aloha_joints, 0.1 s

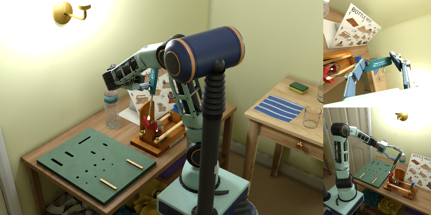R joints -34 11 -33 120 -74 67 35, 458 -231 1137, 16 -92 -34, 7 -34 94, 88. Torso joints 308. Base. Camera -569 975 1964, 53 -66 -53, -78 -62 0
[-0.600, 0.199, -0.578, 2.102, -1.292, 1.174, 0.617, 0.64, 0.308, 0.000, 0.000, 0.000]

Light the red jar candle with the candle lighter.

[-0.604, 0.188, -0.570, 2.088, -1.264, 1.184, 0.586, 0.58, 0.308, 0.000, 0.000, 0.000]
